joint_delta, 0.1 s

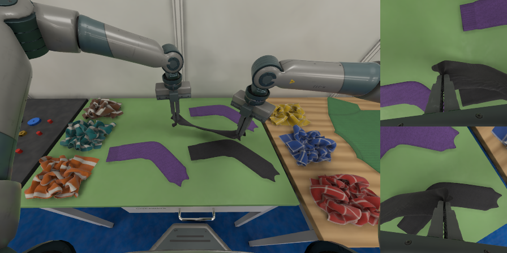R joints 96 46 -94 123 -87 88 -58, 504 -207 924, 0 0 -100, -71 -70 0, 3. L joints 112 19 -118 100 107 -68 80, 591 64 924, 0 1 -100, 12 -99 -1, 3. Torso joints 648. Base. Head 0 48. Camera 135 -1 1371, 67 0 -75, 0 -100 0

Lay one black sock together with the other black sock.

R501560496532499505469497 L499460509509503513551497 B500500500
